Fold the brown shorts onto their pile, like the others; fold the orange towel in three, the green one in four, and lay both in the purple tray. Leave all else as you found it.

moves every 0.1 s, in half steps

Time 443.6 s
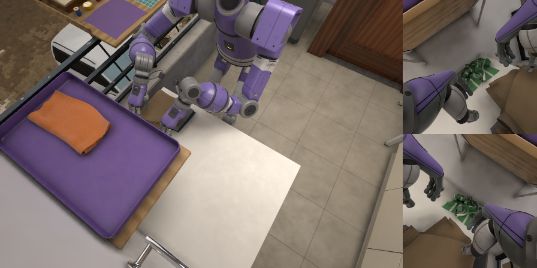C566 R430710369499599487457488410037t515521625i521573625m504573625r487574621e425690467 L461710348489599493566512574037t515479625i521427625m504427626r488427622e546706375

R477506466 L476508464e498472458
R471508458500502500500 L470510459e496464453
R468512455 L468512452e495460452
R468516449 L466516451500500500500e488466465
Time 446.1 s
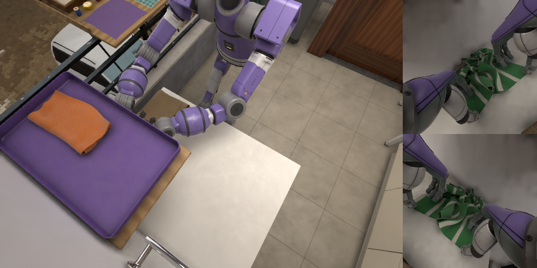C566 R409732338500600495456495410038t515520625i521574625m504573625r487574621e432689436 L439732318495600498566505575038t515480625i521427625m504427626r488426622e528688364

R497512497503500500500 L499512499501500499500
R499508499 L499508499
L499504499501500499500
hold
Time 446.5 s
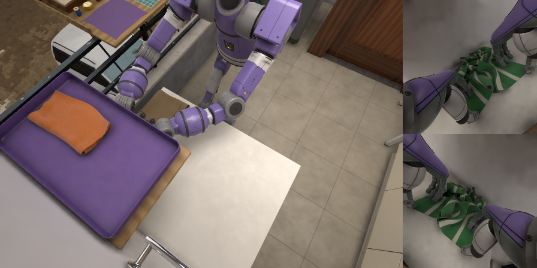C566 R409733337500600496456496410038t515520625i521574625m504573625r487574621e433689435 L439734318496600499566504575038t515480624i521427625m504427626r488426622e527687364

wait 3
R499502499t500506500i500496500m500495500r500495500 L500502500499500501500t500494500i500504500m500506500r500505500
R500502497499500501500
Ri500496500m500495500r500495500 L500504497496500502500i500504500m500506500r500505500
R499504499497500503500t500505500i500496500m500495500r500495500 Lt500495500i500504500m500506500r500505500
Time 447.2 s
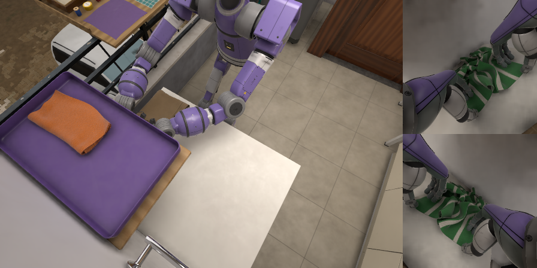C566 R409733337500600495456496410029t515525625i521570625m504569625r487569621e433689435 L439733318496600498566505575029t515475625i521431625m504432626r488431622e527687364

R499504499496500502500t500505500i500496500m500495500r500495500 L499504499499500501500t500495500i500504500m500506500r500505500
R499504499t500505500i500496500m500495500r500495500 L499504499499500501500i500504500m500506500r500505500
R497504497497500500500t500506500i500496501m500495500r500495500 L499504499497500503500t500495499i500504500m500506499r500505500
R497504497497500503500t500506500i500496501m500495500r500495500 L500504497t500495499i500504500m500506499r500505500
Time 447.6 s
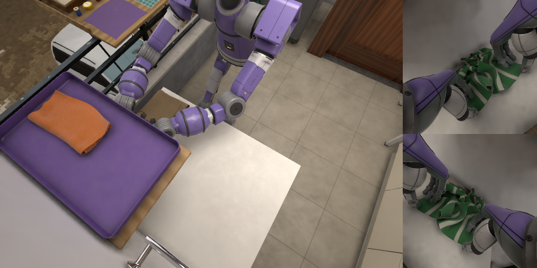C566 R409733337499600493457494410020t515528625i521565625m504563625r487563621e433689436 L439733317494600496566507574019t515472625i521435625m504439626r488437622e528688365

R497504497497500503500t500507500i500495500m500495500r500495500 L498504496499500501500t500495500i500504500m500506500r500505500
Rt500507499i500493499m500495499r500495500 L498504496497500503500i500504500r500505500
R499506499497500500500t500507499i500493499m500495499r500495500 Lt500496500i500504500m500505500r500505500
R499506499496500502500t500507499i500494500m500495500r500495500 L499504499497500500500t500495500i500505500m500505500r500505500
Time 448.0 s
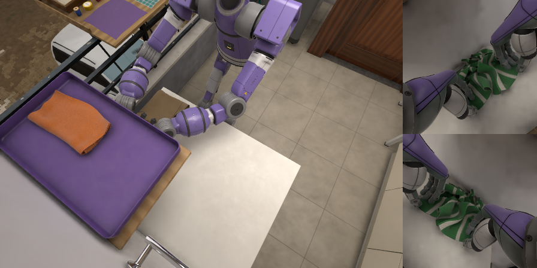C566 R409733337498600492457492410007t515535625i521558625m504557625r487557622e433690436 L438733317493600495566509574010t515468625i521440625m504446625r487443622e529689365

R497504497i500496500m500496500r500495500 L499506499497500500500t500494500i500505500m500505500r500505500
Rt500505500i500495500m500496500r500495500 L497504497497500503500t500494500i500505500m500505500r500505500
R497504497499500501500t500504500i500495500m500495500r500495500 Lt500494500i500505500m500505500r500505500
Rt500505500i500495500r500495500 L501506499t500493499i500505500r500505500
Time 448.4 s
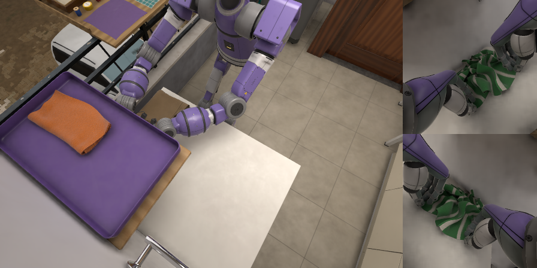C566 R409733336497600490457490410000t515540625i521553626m504552625r487552622e433690437 L438733317491599494566510574002t515464625i521445625m504450626r487449622e529689365

Rt500506500i500494499m500495500r500496500 Lt500492500i500505500
Lt500491499i500506499
Ri500497499m500499500 Lt500491499
Rt501511496i499492497m500497498 Lt500491497m501504498
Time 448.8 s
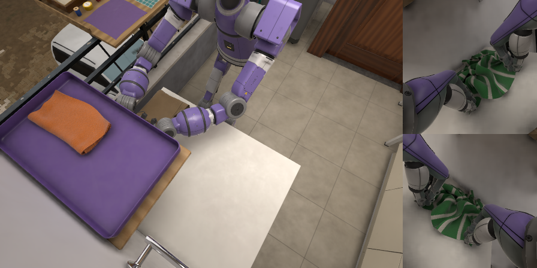C566 R409733336497599490457489410000t515541626i521551626m504548626r487547622e433690437 L438733317491599493566511574000t515461626i521451625m503450627r487453622e529689365

Rt502521493i498487495m501494497 Lt501483494i499507497m501507496
Rt503525490i498484493m501492496 Lt502474490i499513495m501509495
Lt502473490
Li498511495
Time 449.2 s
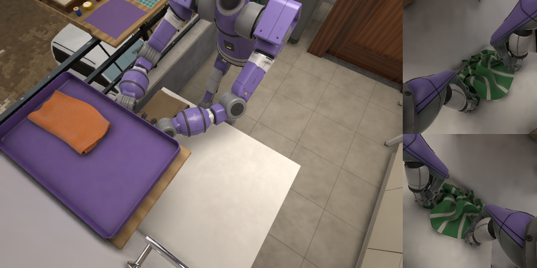C566 R408733336497599490457490410000t514544625i521550626m504547625r487547622e433690437 L438733317491599493566511574000t515458625i525454624m503451626r487453622e529689365

Rt503523491 Li495509496
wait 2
Li496511495
hold
R500502500 L501502499
